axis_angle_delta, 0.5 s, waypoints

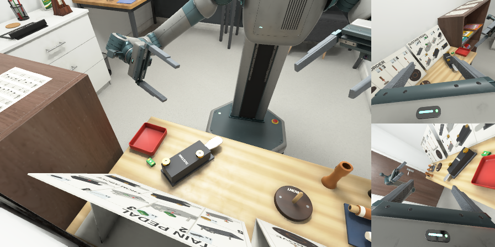R 503 -357 188, 40 88 -25, 19 -35 -92, 128. L 587 55 324, 61 -69 -39, -77 -63 -11, 128. Base. Camera 1035 -145 590, -65 -19 -73, -25 97 -3

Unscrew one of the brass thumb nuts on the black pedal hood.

right position: 6.3 9.9 -6.5; rotation: 0.00 1.00 0.00 38.2
left position: 0.0 0.0 0.0; rotation: -0.26 0.79 -0.56 0.1
base: 0.0 0.0 0.0
